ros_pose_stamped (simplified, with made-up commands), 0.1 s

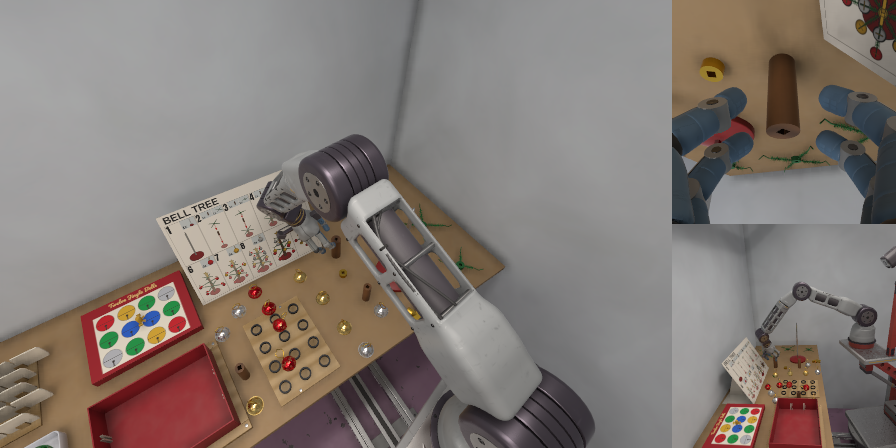R 803 -203 105, -25 -43 -87, 86 -50 1, 49, tips 18 -33 147, 18 32 147, -18 32 147, -18 -32 147. Base. Camera 360 223 939, 43 -46 -78, -73 -68 0
pose: {position: {x: 0.8026, y: -0.2032, z: 0.1053}, orientation: {x: 0.839, y: 0.480, z: -0.222, w: 0.131}}
gripper: {position: 0.0492}
thumb: {thumb_x: 0.0184, thumb_y: -0.0331, thumb_z: 0.1470}
index: {index_x: 0.0184, index_y: 0.0322, index_z: 0.1466}
middle: {middle_x: -0.0184, middle_y: 0.0322, middle_z: 0.1466}
ring: {ring_x: -0.0184, ring_y: -0.0322, ring_z: 0.1466}
base: {forward: 0.0000, left: 0.0000, turn_left: 0.000}

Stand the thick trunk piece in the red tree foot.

pose: {position: {x: 0.7956, y: -0.2136, z: 0.0844}, orientation: {x: 0.837, y: 0.480, z: -0.228, w: 0.130}}
gripper: {position: 0.0408}
thumb: {thumb_x: 0.0184, thumb_y: -0.0271, thumb_z: 0.1470}
index: {index_x: 0.0184, index_y: 0.0272, index_z: 0.1467}
middle: {middle_x: -0.0184, middle_y: 0.0272, middle_z: 0.1467}
ring: {ring_x: -0.0184, ring_y: -0.0272, ring_z: 0.1466}
